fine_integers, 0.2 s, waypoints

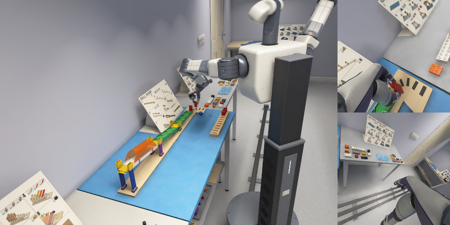R 409 -472 334, 0 0 -100, 100 0 0, 96, tips 15 -12 123, 21 106 124, 4 106 125, -13 107 122, -28 104 102. L 691 133 87, 0 1 -100, -94 -35 0, 14, tips 15 -26 124, 15 -65 126, 7 -45 63, -10 -42 56, -22 -41 51. Base. Camera -959 860 842, 87 -26 -42, -33 -94 -9
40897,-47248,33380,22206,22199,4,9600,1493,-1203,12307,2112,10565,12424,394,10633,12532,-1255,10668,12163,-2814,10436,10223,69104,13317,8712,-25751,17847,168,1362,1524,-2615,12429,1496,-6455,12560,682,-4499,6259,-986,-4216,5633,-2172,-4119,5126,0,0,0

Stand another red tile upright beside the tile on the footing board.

40917,-47268,33384,22209,22205,10,9600,1492,-1200,12307,2112,10562,12425,393,10631,12533,-1256,10666,12164,-2815,10434,10224,71651,14549,7212,-25315,18545,55,0,1595,-3540,12237,1696,-5574,12337,679,-4510,6264,-997,-4240,5624,-2086,-4034,5213,2,-1,2
